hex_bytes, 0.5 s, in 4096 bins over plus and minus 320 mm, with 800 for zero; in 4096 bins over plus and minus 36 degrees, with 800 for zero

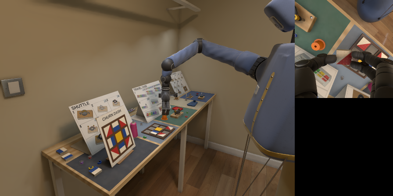R 131 478 1207, 0 100 0, -1 0 -100, 37, tips 0 -30 159, 15 29 160, -15 29 160. Base. Camera 579, 0 29 96, 100 0 0

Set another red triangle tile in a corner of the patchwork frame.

73084683E7F47F61F9DB4800800800800800800800800800800800800
